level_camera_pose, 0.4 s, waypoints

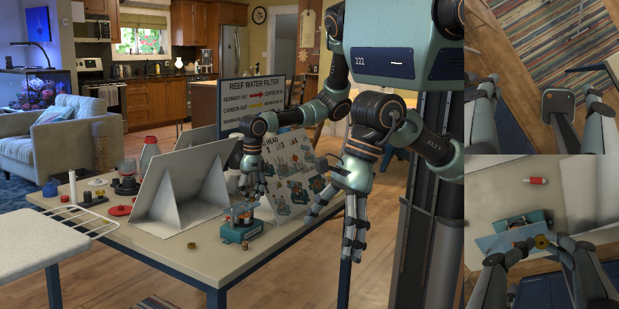R 67 469 1282, 0 100 0, 77 0 64, 15, tips 0 -18 145, 12 13 146, -12 14 146. L 177 324 690, -33 94 -10, -31 0 95, 126, tips 0 75 145, 12 -74 147, -12 -74 147. Base. Camera 1386, 0 25 97, 100 -1 0
R517617570500600500577500564015t500500500i500500500m500500500 L544581422467594490469500595126t500500500i500500500m500500500 B500500500

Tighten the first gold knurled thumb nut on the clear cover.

R517617570500600500569500572015t500499500i500501500m500501500
